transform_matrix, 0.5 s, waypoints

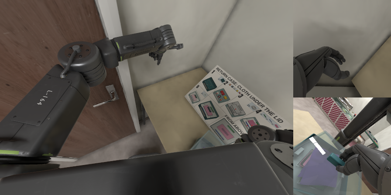R 92 -347 966, 0 0 -100, -53 85 0, 13, tips 13 27 104, 20 53 105, 5 53 105, -9 36 47, -18 35 43. L 610 -132 1132, 1 0 -100, -99 -10 -1, 28, tips 13 -19 104, 20 -59 105, 5 -60 105, -8 -34 55, -18 -33 50. Base. Camera 122 -12 1513, 54 -6 -84, -12 -99 0
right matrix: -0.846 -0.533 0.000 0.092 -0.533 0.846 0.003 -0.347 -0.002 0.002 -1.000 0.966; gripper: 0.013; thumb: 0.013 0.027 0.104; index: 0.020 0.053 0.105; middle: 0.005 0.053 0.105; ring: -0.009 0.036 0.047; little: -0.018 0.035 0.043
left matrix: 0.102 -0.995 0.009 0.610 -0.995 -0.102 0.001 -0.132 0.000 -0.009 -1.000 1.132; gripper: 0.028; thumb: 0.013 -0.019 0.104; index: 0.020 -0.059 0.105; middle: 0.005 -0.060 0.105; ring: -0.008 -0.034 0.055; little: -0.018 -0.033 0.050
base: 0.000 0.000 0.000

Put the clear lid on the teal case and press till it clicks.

right matrix: -0.755 -0.656 0.000 0.068 -0.656 0.755 -0.001 -0.352 0.001 -0.001 -1.000 0.938; gripper: 0.000; thumb: 0.015 0.048 0.096; index: 0.019 0.043 0.102; middle: 0.005 0.043 0.100
left matrix: 0.102 -0.995 0.009 0.610 -0.995 -0.102 0.002 -0.132 -0.001 -0.009 -1.000 1.131; index: 0.020 -0.060 0.105; middle: 0.005 -0.059 0.105
